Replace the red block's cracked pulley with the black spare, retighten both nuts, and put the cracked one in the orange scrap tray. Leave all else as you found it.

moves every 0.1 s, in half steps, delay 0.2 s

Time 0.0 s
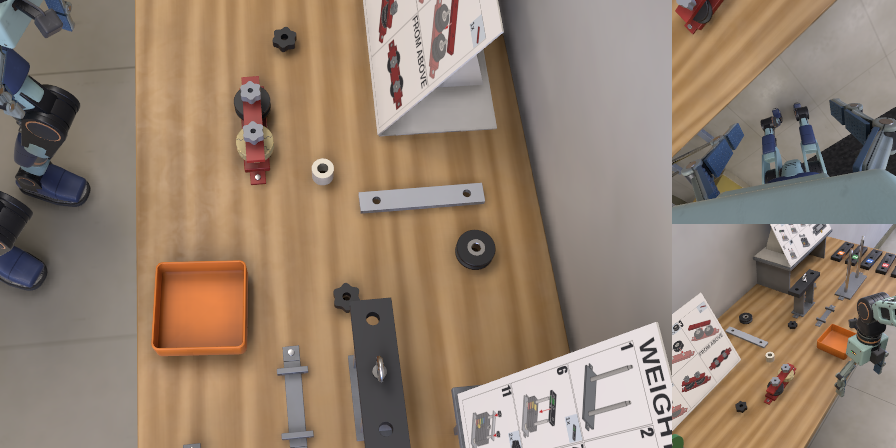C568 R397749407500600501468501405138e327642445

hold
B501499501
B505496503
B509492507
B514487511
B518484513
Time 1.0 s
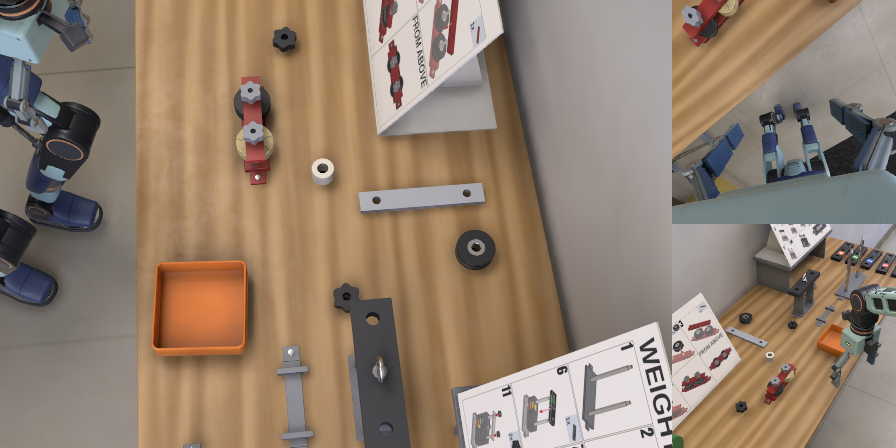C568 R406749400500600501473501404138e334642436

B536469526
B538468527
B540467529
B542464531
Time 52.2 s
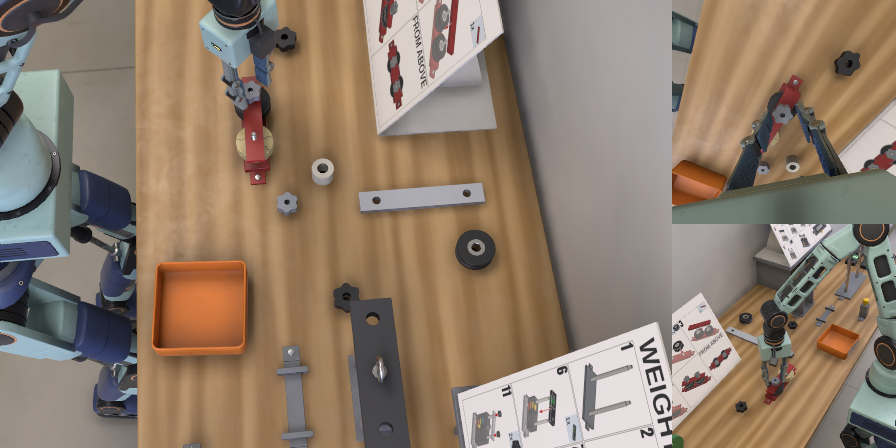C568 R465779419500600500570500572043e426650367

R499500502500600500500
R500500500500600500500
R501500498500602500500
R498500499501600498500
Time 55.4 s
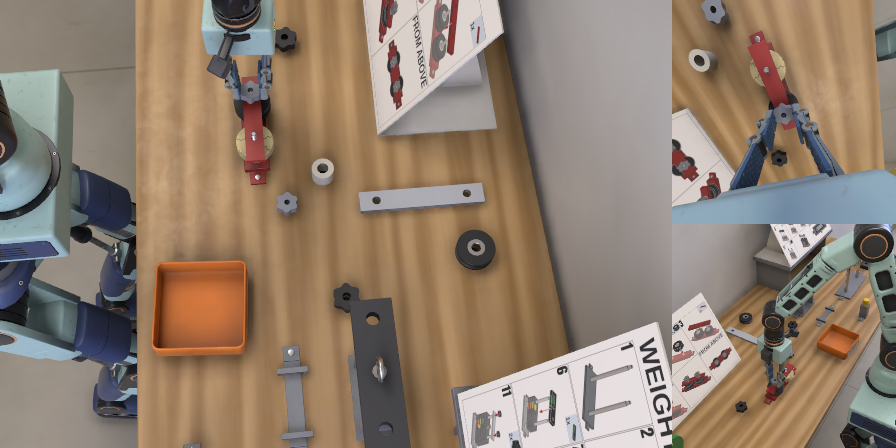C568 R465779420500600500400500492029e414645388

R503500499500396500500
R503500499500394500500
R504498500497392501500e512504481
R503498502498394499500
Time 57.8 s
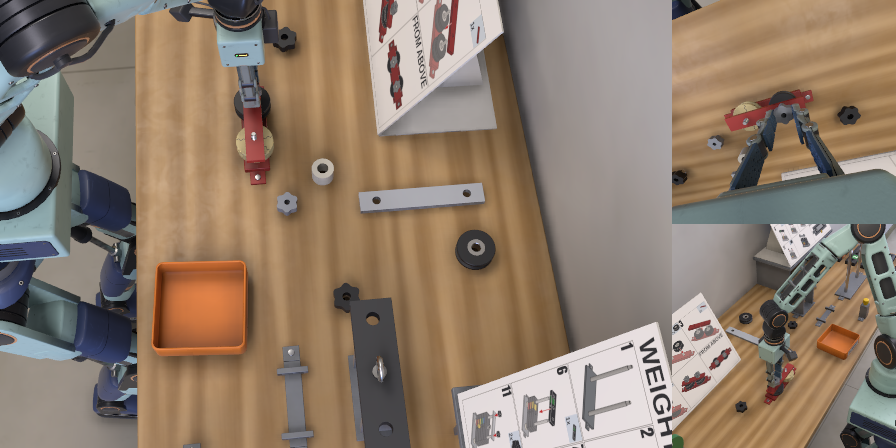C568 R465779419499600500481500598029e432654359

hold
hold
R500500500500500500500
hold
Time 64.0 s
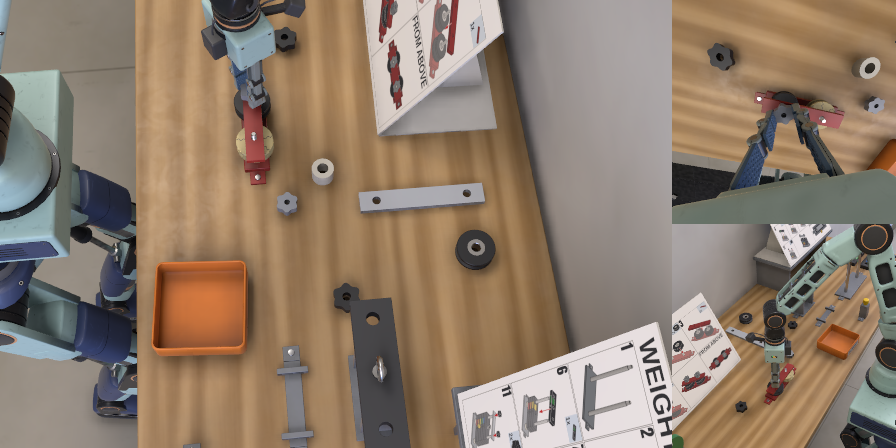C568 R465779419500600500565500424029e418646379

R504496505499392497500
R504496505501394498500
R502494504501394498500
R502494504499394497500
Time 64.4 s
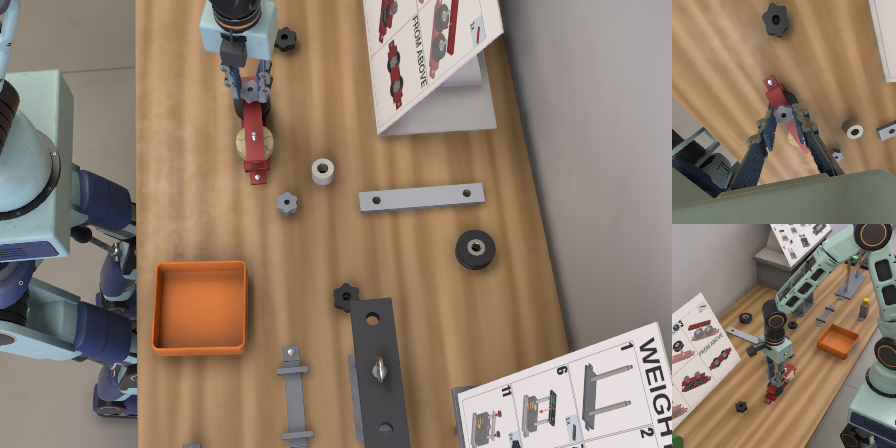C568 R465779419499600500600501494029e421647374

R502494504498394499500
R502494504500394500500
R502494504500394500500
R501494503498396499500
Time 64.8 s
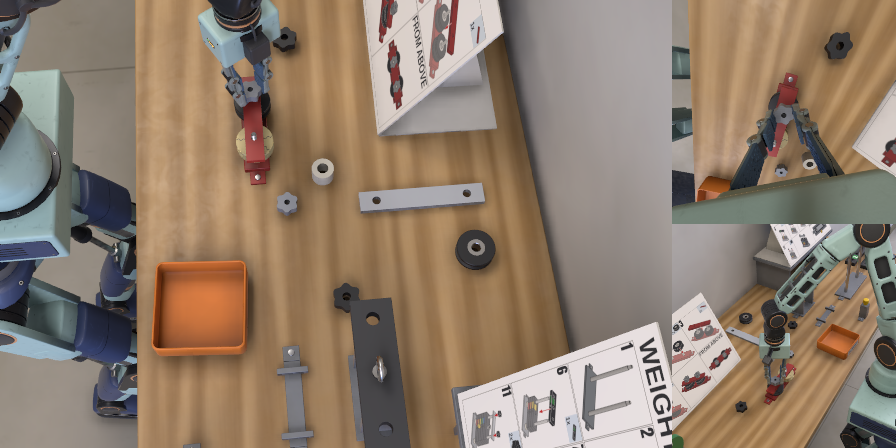C568 R465779419500600500573500568029e425649369

R501492503498396499500e524520458
R501492503498396499500e527524456
R502492501500404500500
R502492501500440500500
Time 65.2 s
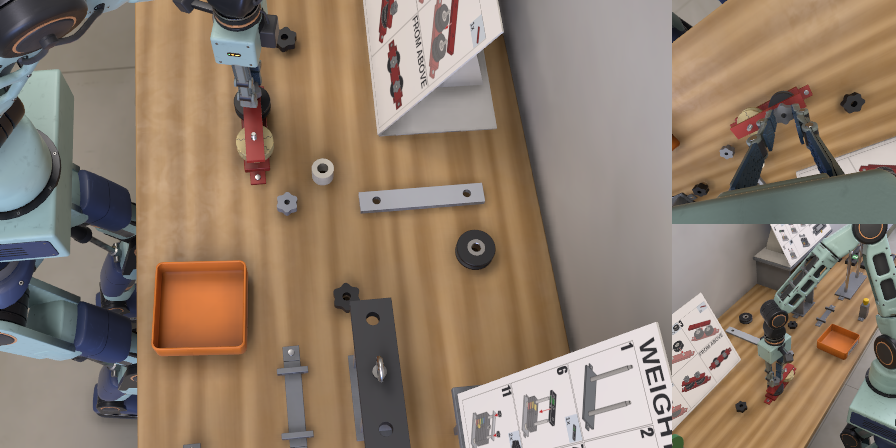C568 R465779419500600500501500600029e430652361

R502492501500478500500
hold
hold
R500500500500500500500
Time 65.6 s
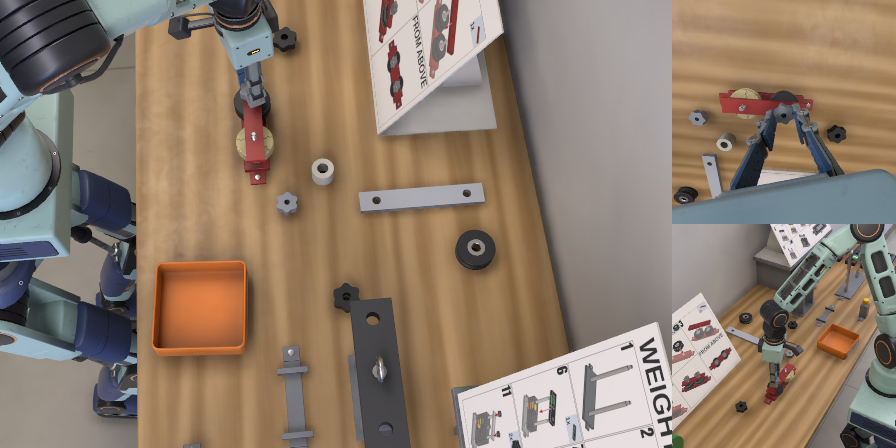C568 R465779419500600500456500590029e434656355

hold
hold
hold
R500496500500504500514
R502494501500510500500
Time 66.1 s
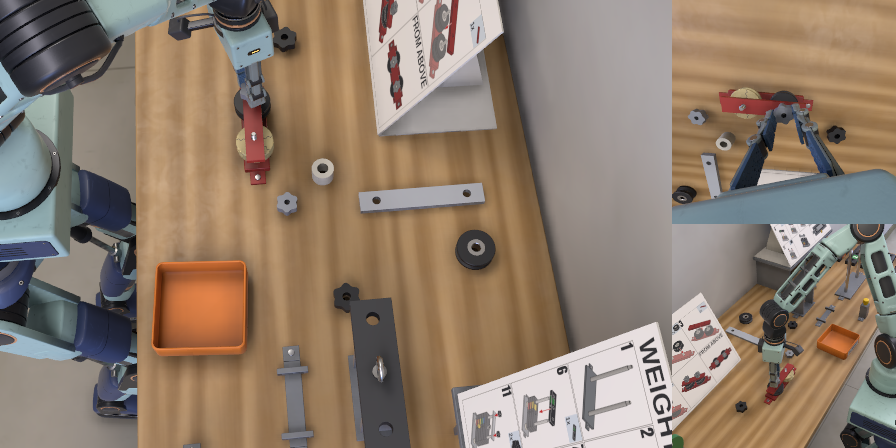C568 R465779419500600500455500589029e434656355

R502492501501526498500
R500498500500546500500
R498502499500572500500
R498502499502590501500
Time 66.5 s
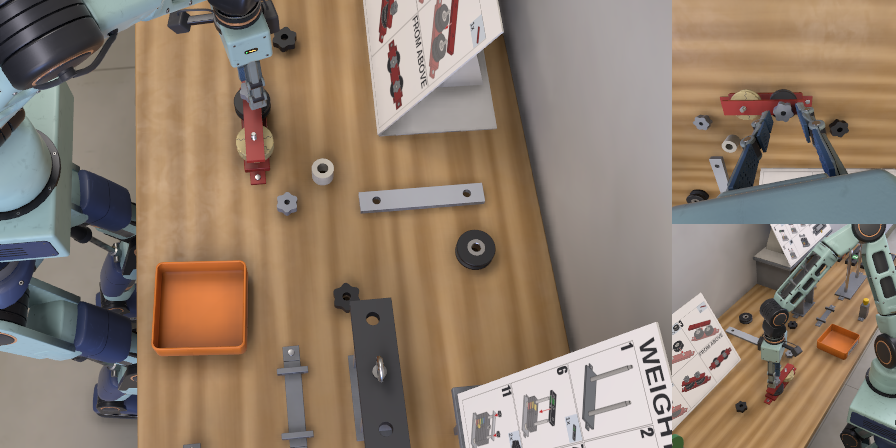C568 R465778419500600500469500595043e432655356

R497500501502600501500
R500500500500602500500
R500500500500602500500
R500500500502600501500
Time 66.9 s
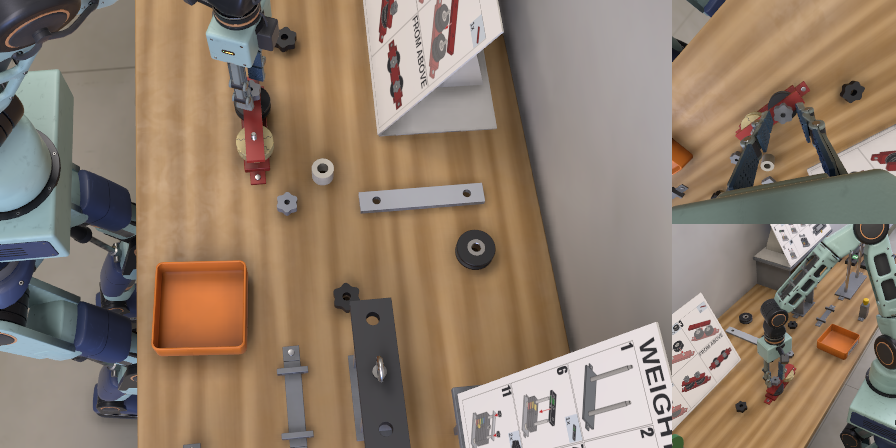C568 R465778419500600500536500593043e428651363

R498500499502598501500
R500500500500602500500
R499500502500600500500
R500500500500598500500
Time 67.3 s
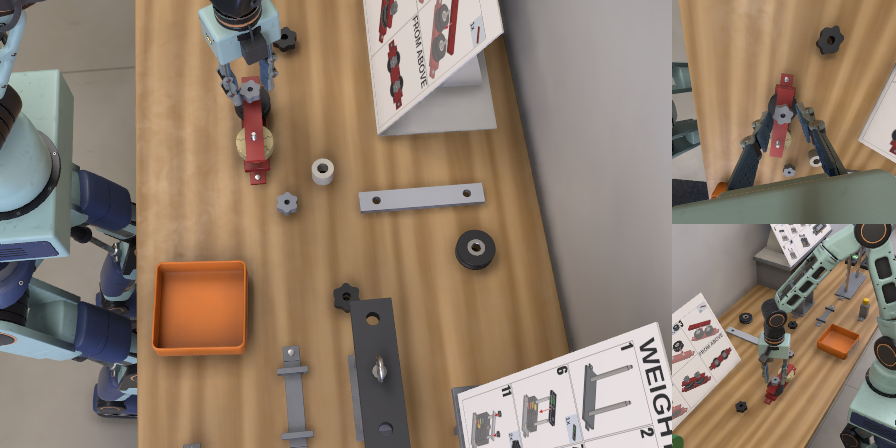C568 R465778419500600500591500541043e423648371

R500500500500602500500
R500500500501600498500
R500500500501600498500
R498500499502600501500
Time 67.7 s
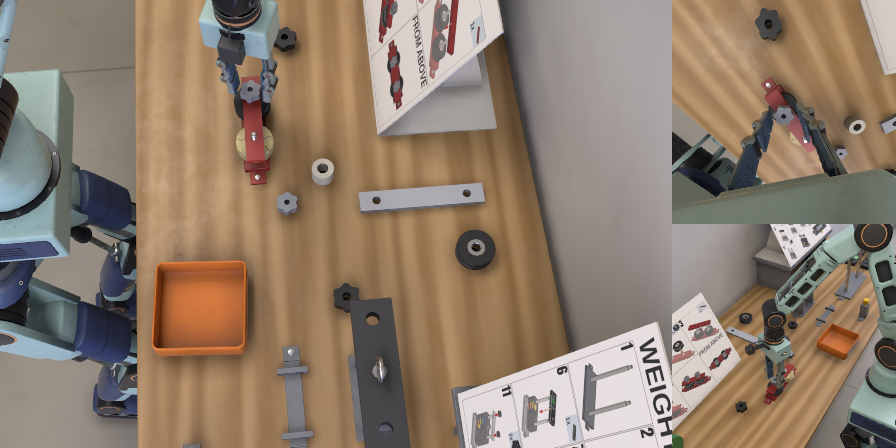C568 R465778420500600500594500466043e420646376

R500500500502600501500
R500500500500600500500
R500500500500600500500
R500502500500602500500
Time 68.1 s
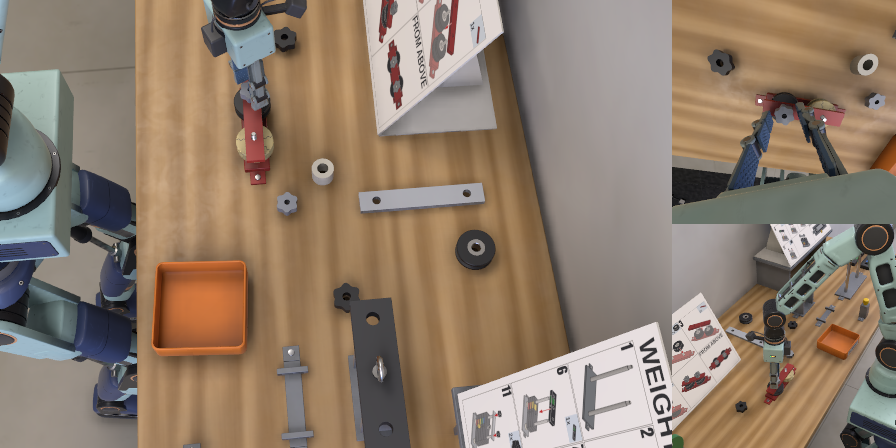C568 R465778419500600500544500410043e417645380

R500502500500600500500
R499500502503598499500
R500500500503600499500
R498500499500600500500e497500505
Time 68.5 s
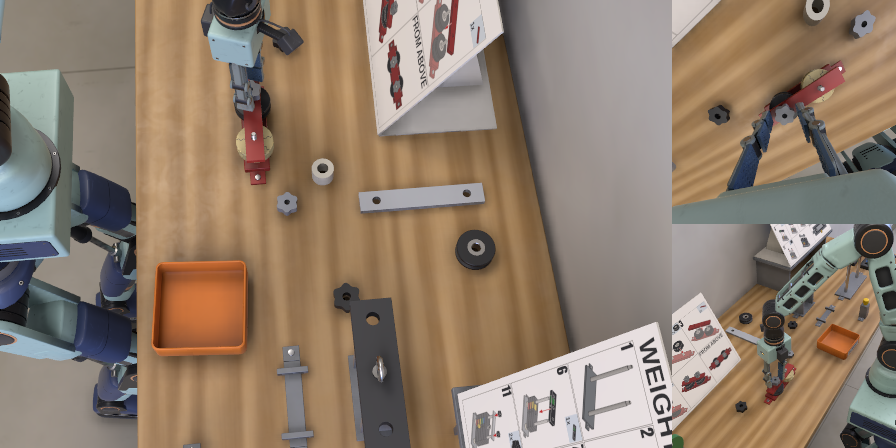C568 R465778420500600500468500405043e416645384

R500500500500598500500
R500500500500602500500
R500500500500600500500
R500500500500594500500
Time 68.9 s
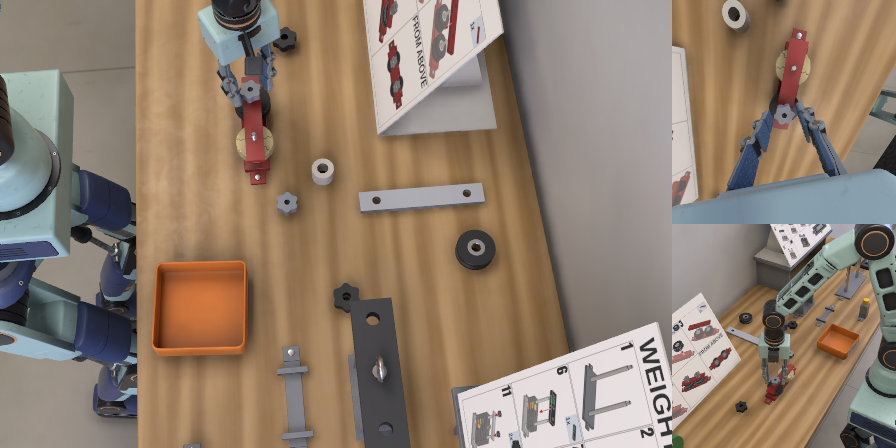C568 R465778419500600500411500454043e414645386

R500500500500558500500
hold
hold
R500502500500500500500
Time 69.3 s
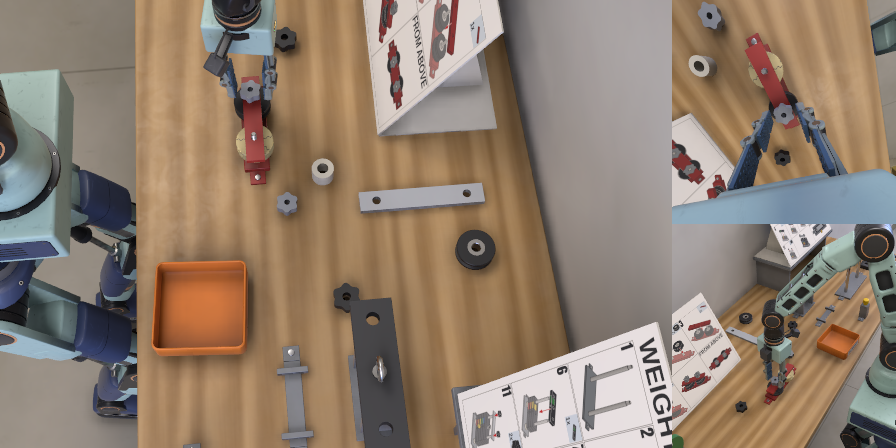C568 R465778419500600500400500506043e413645388

hold
R500500500500500500479
hold
hold
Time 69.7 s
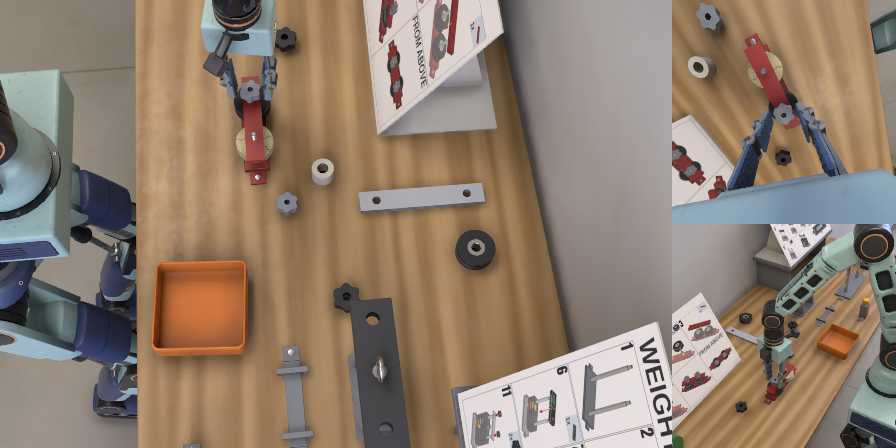C568 R465779420500600500400500507043e413645388

hold
hold
hold
R500500500500492500500
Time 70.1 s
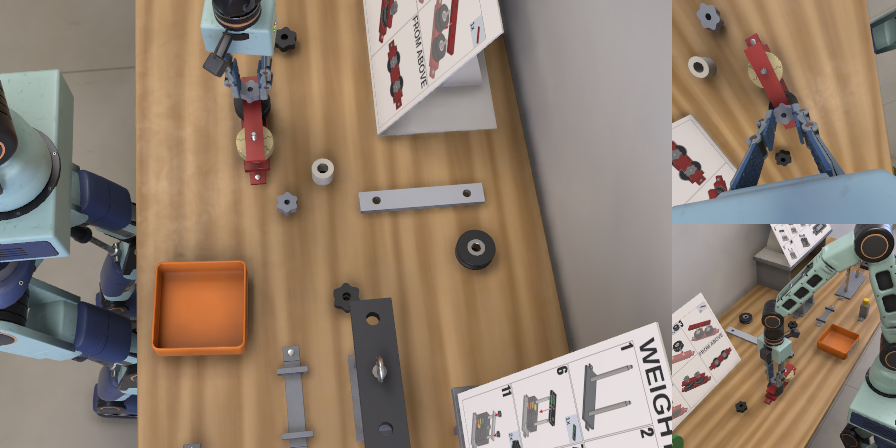C568 R465778419500600500400500507029e413645388

R500500500500456500490
R500500500500416500500
R500500500500396500500
R500498500500394500500
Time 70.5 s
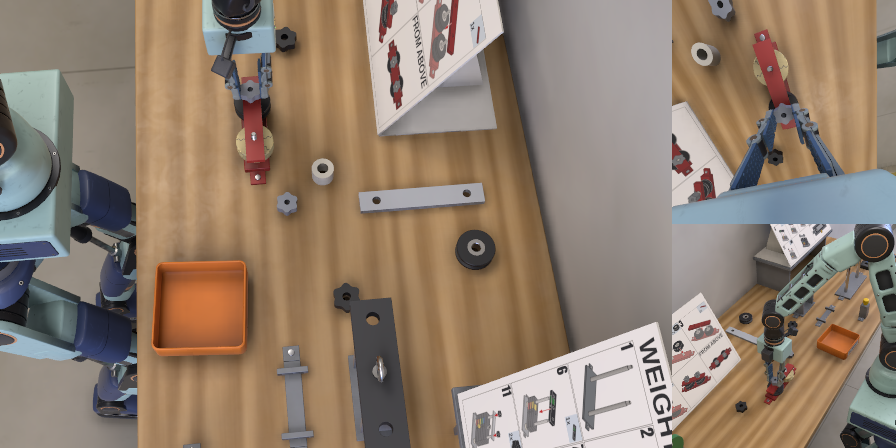C568 R465778419500600500401500484029e413645388

R502498501500396500500
R502498501500394500500
R502498501500396500500
R503498502498396499500
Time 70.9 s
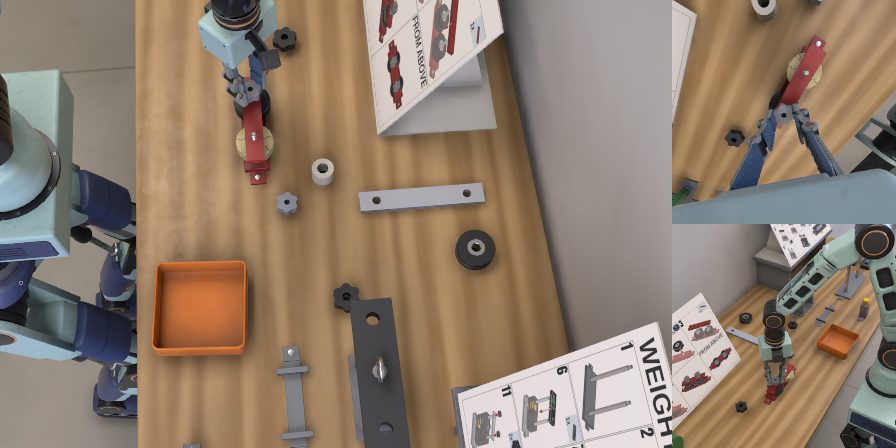C568 R465778419500600500444500417029e415645385

R503498502498394499500
R503498502498394499500
R503496502498396499500e510502480
R503496502498392499500
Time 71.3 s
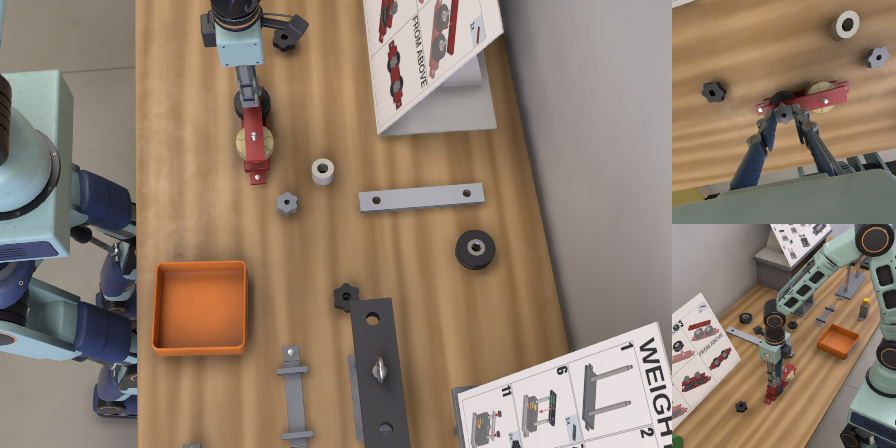C568 R465778419500600500520501402029e416645382

R503496502498396499500
R502496504499394497500
R502496504499394497500
R502496504499394497500
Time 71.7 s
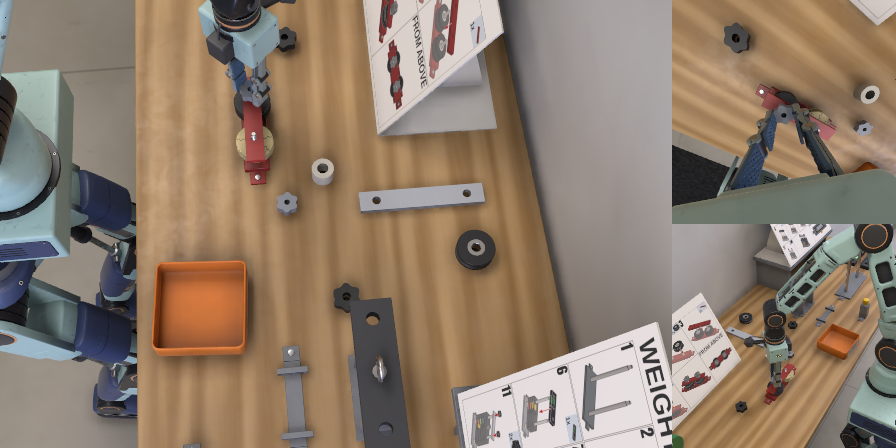C568 R465778419499600500584501446029e419646378

R502496504499396497500
R502496504499396497500e513506475
R502494504499394497500
R502494504499394497500
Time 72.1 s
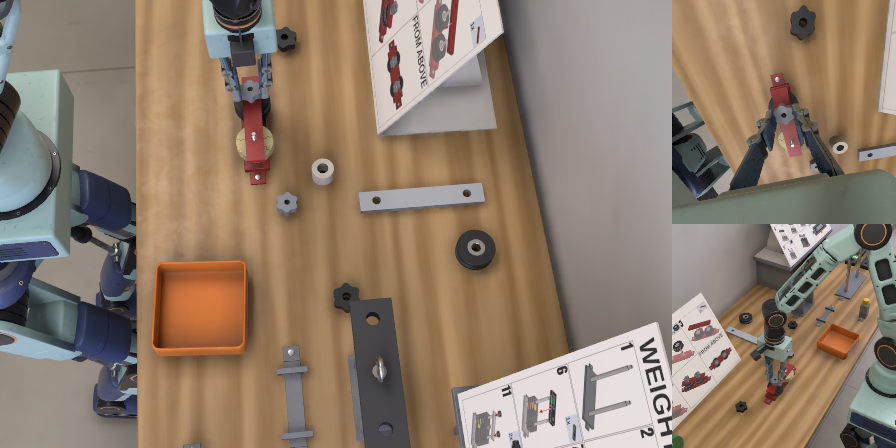C568 R465778419499600500597501523029e421647374

R502494504499394497500
R502494504501394498500
R501494503501392498500
R501494503499394497500e524520458
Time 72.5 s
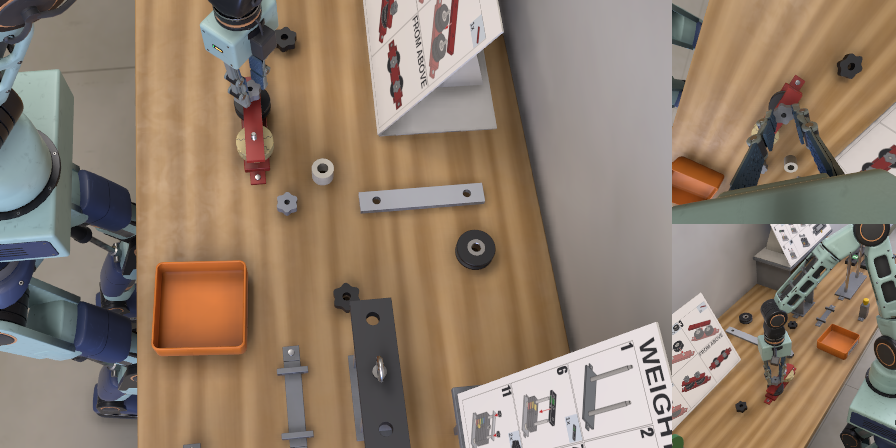C568 R465778419500600500550500586029e425649368

R501492503498396499500
R502492501500402500500
R502492501500440500500
hold
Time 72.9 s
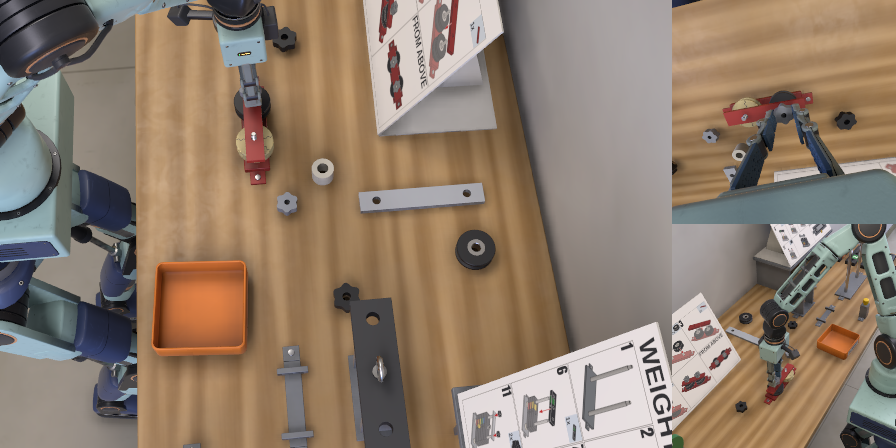C568 R465778419500600500473500596029e431654359

hold
hold
R500500500500500500500
hold
hold
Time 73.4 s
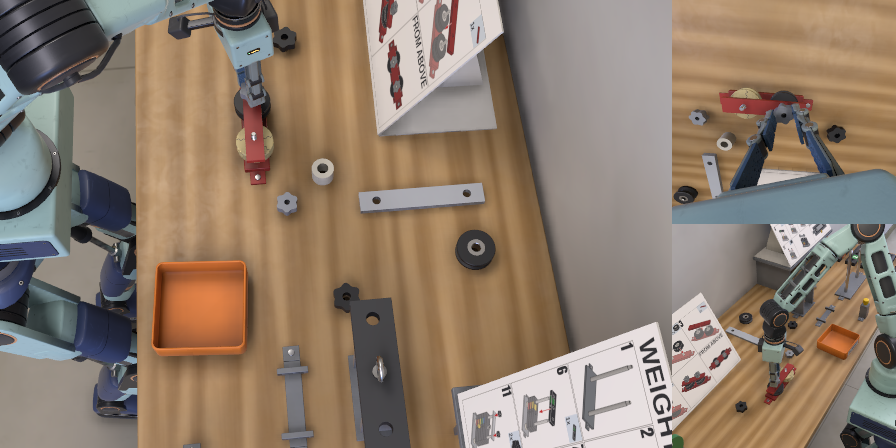C568 R465778419500600500456500590029e433656356

hold
R500500500500500500500
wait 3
R502496501500502500514
R502494501500508500500
R502492501501526498500
R498498499500548500500
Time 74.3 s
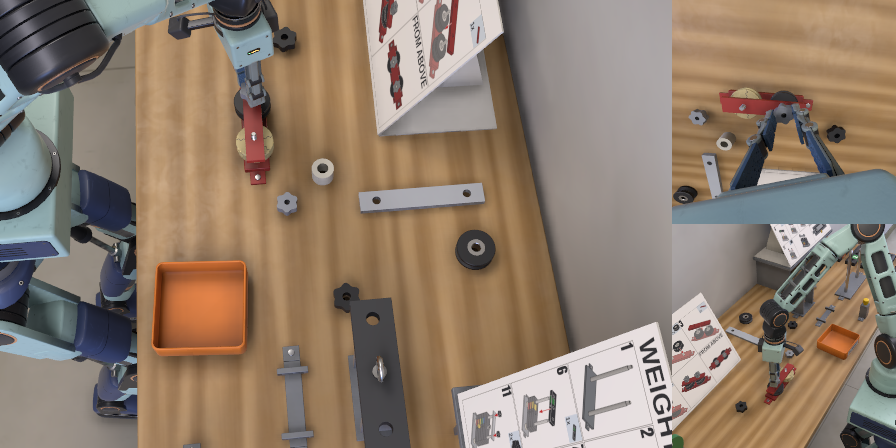C568 R465778419500600500456500590029e433656356

R498502499500572500500
R500502500502590501500
R499500502502600501500
R500500500500600500500
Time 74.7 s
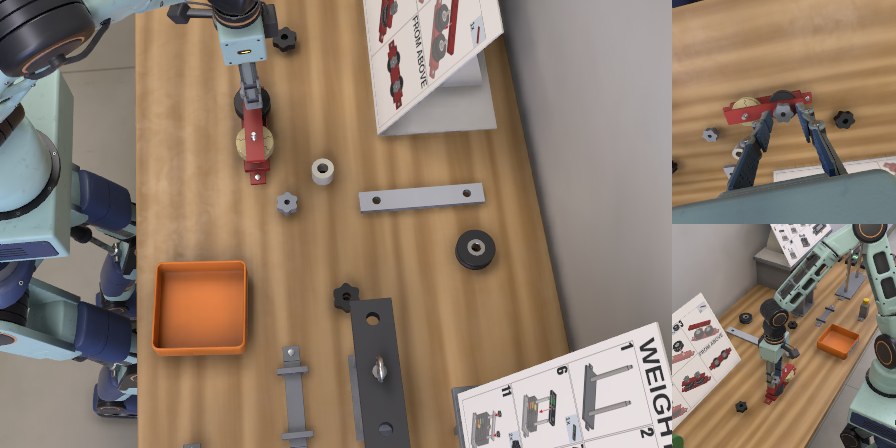C568 R465778419500600500490500599043e430653360

R500500500500600500500
R500500500502600501500
R500500500502602501500
R500500500500600500500
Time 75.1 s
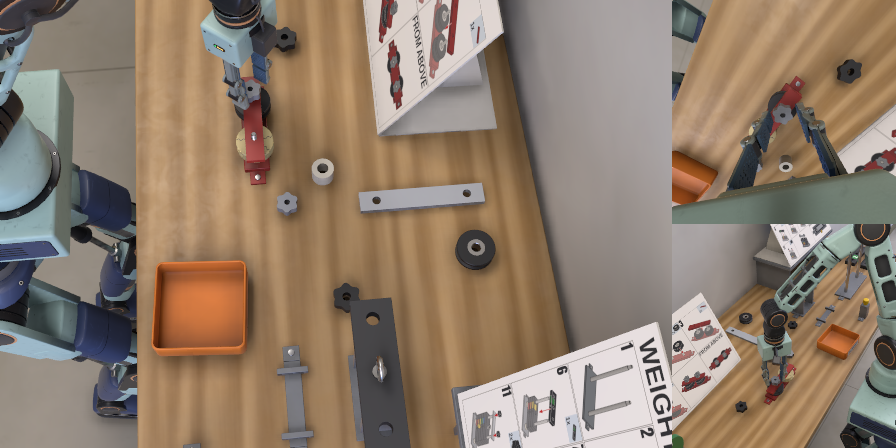C568 R465778420500600500561500579043e425649368

R497500501500602500500
R498500499500602500500
R500502500500600500500
R500502500500598500500
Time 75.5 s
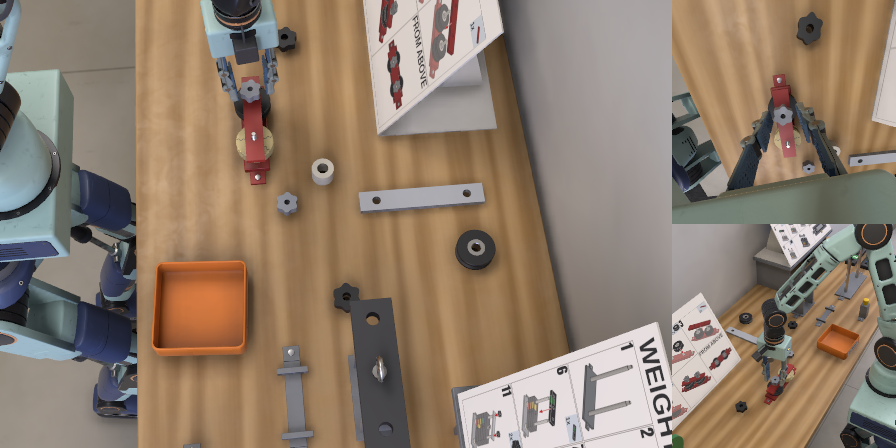C568 R465778420500600500599500514043e421647374

R500500500500602500500
R500500500503602499500
R500500500503602499500
R498500499500598500500
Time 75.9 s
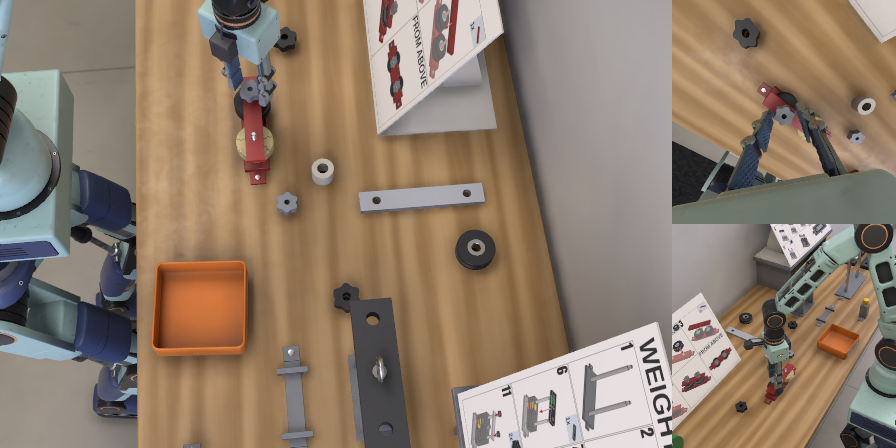C568 R465778419500600500581500441043e418646379

R500500500500602500500
R500500500502600501500
R500502500502600501500
R500502500500600500500
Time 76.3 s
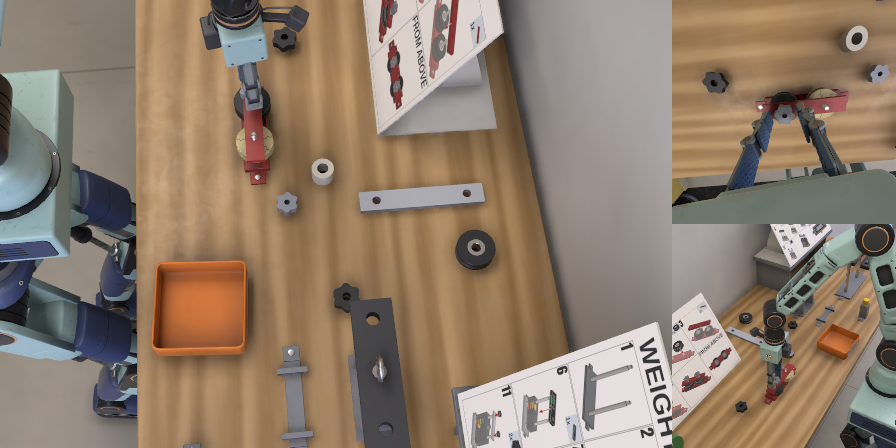C568 R465778419500600500516500401043e416645382

R499500502500600500500
R500500500500598500500
R500500500500602500500
R500502500500602500500e497500505
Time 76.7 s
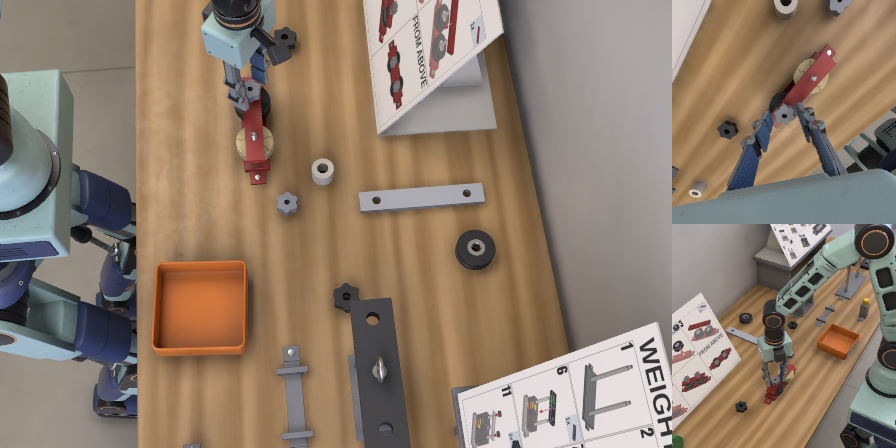C568 R465778420500600500443500418043e415645385

R500502500501600498500
R501500498500592500500
R499500502500560500500
hold
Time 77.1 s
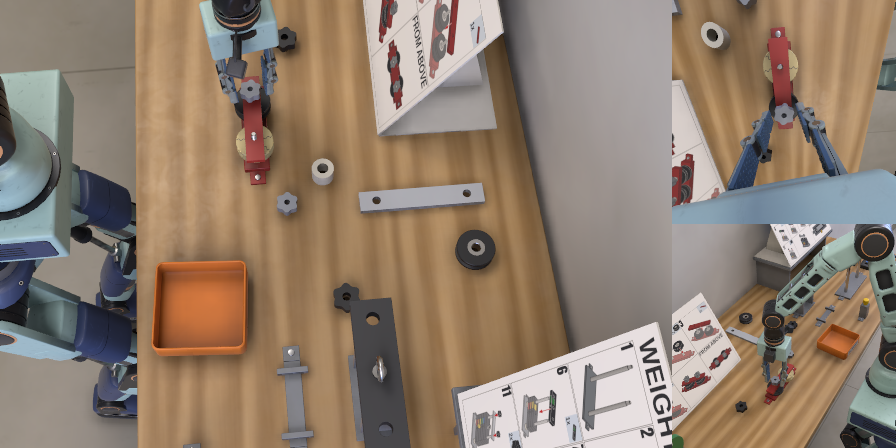C568 R465779419500600500402500481043e414645387

hold
hold
R500500500500500500479
hold
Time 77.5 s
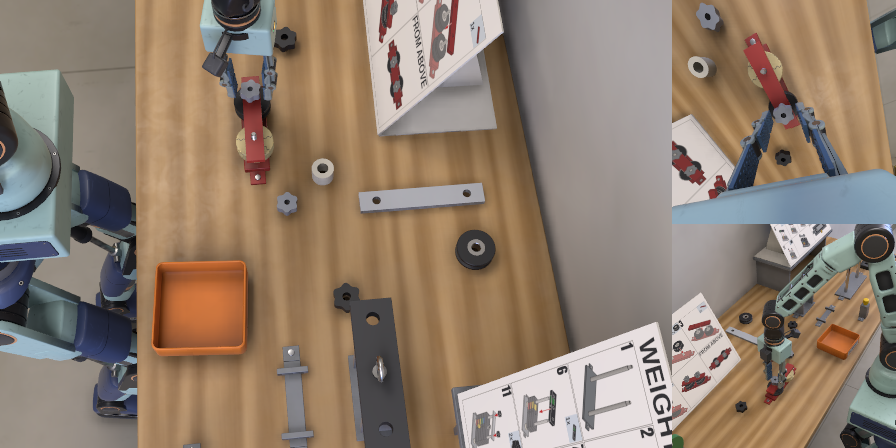C568 R465778420500600500400500507043e413645388

hold
hold
hold
hold
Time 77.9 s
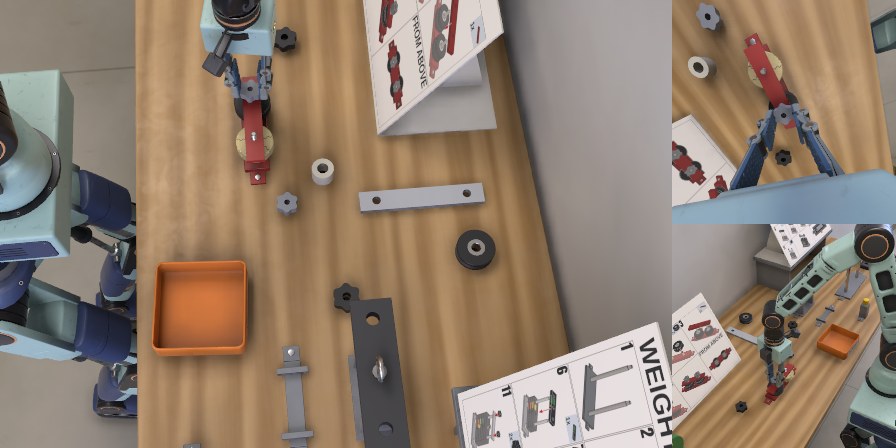C568 R465778420500600500400500507029e413645388

R500500500500476500500
R500498500500432500490
R500498500500404500500
R501498498500396500500
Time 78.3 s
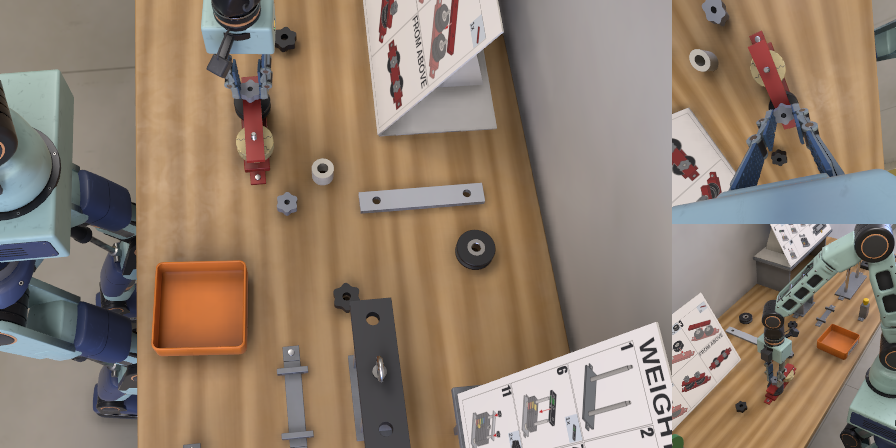C568 R465778420500600500400500492029e413645388

R503498499500396500500
R503498499500396500500
R503498499500396500500
R504498500498394499500
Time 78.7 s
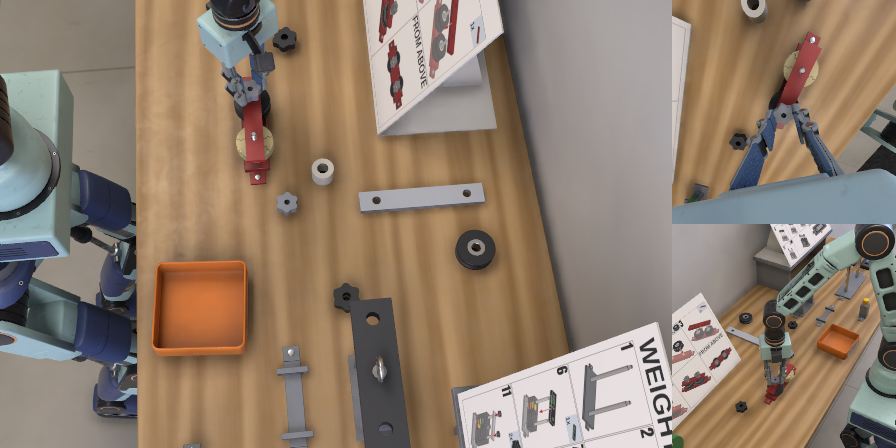C568 R465778419500600501435500424029e414645385

R503498502498394499500
R503496502498394499500
R503496502498394499500e512502481
R505496503498396499500
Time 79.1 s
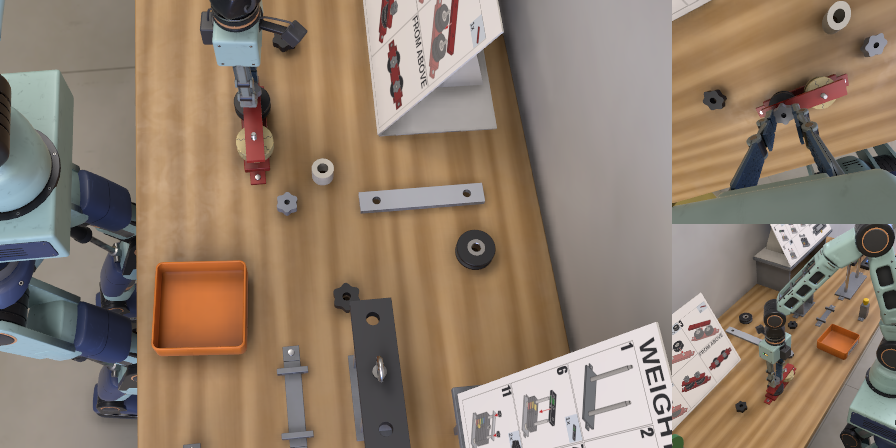C568 R465778419500600501510501401029e416645382

R505496503499392497500
R504496505499392497500
R504496505499396497500
R504496505499394497500
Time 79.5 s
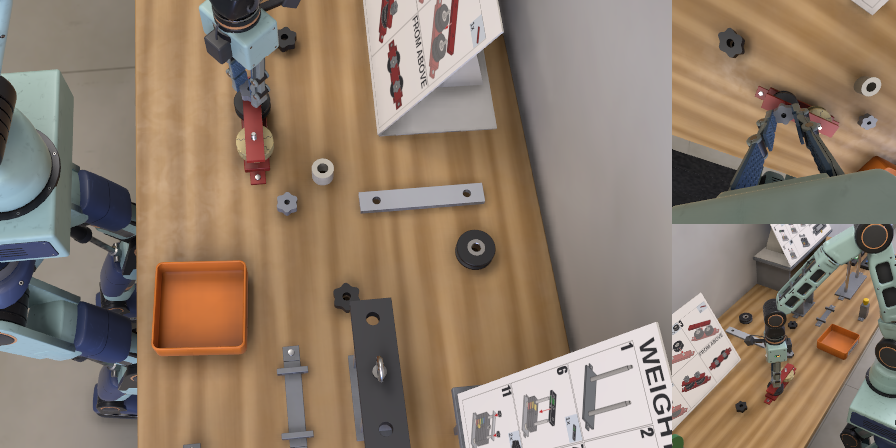C568 R465778419499600501573501431029e418646378

R504494505499394497500
R501494506499394497500
R501494506499394497500e512506472
R501494506501396498500
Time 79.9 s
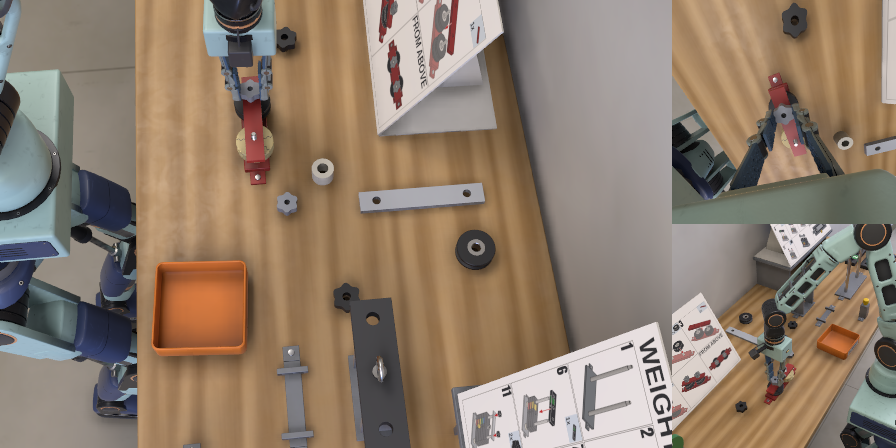C568 R465778419499600500599501515029e421647374

R501494506501394498500
R501494506501392498500
R500494504501394498500
R501492503501394498500
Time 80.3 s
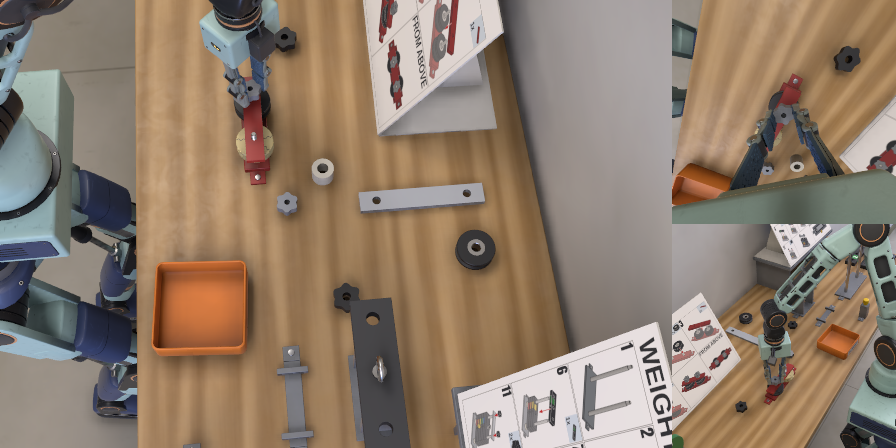C568 R465778419499600500559501581029e425649368

R501494503500396500500
R502500501500394500500
R502500501500418500500
R500500500500462500500
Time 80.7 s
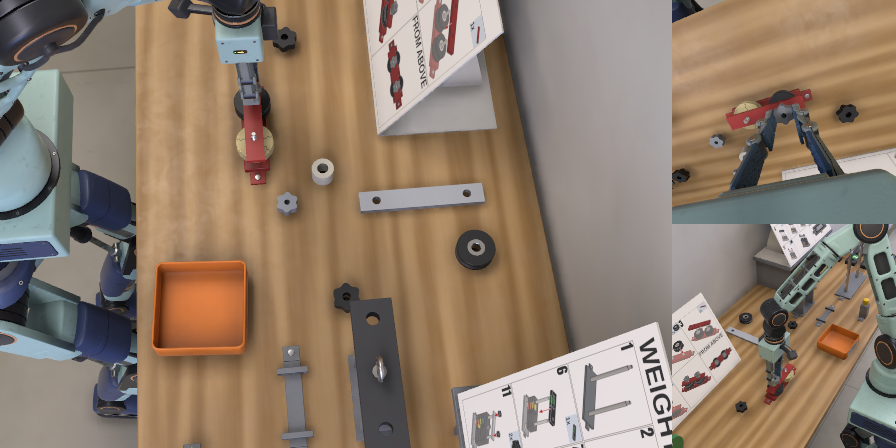C568 R465777419500600500481500598029e429652361

hold
hold
hold
R500488500500502500500
R503478499500506500500
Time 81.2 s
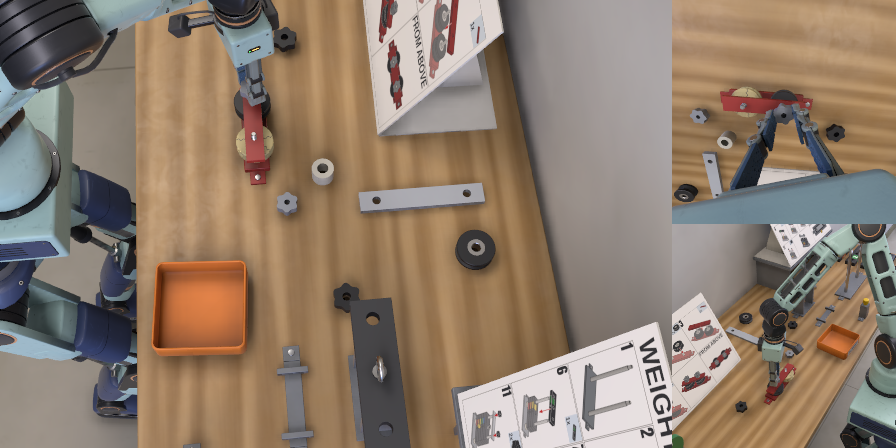C568 R465777419500600500456500590029e432655356

R521476492500522500500
R547480485500542500500
R574492475502558501500
R589508471500570500500
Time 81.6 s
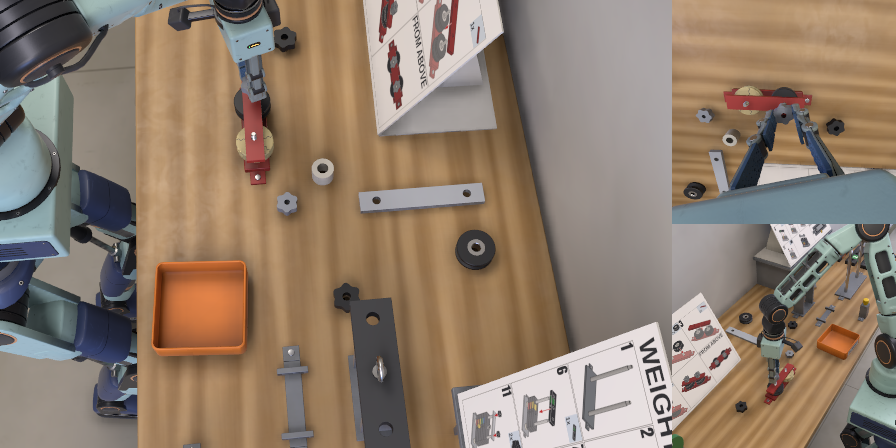C568 R467774419500600500463500593029e430654356

R569542477500570500500e543526510
R543570487499568497500e546528517
R519572496500554496500e536522522
R506556501499534497500e522514521
